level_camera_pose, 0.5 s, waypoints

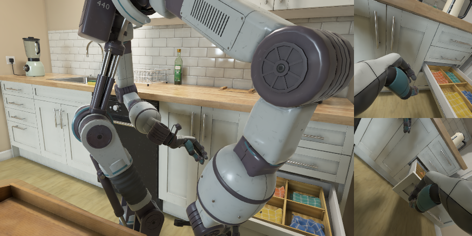R 196 592 648, 34 93 9, 46 -25 85, 0, tips 21 51 153, 31 65 155, 6 63 154. L 134 464 1015, 66 70 -28, -40 2 -92, 21, tips 22 -37 154, 30 -78 155, 6 -79 154. Base. Camera 1128, 1 25 97, 100 -3 0
R549648412534593509546475585000t500500500i500500500m500500500 L533616504566570472460502408021t500500500i500500500m500500500 B500500500

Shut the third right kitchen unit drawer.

R549651412534593509546475585000t501503499i499497499 L531617504t500501499i500500499
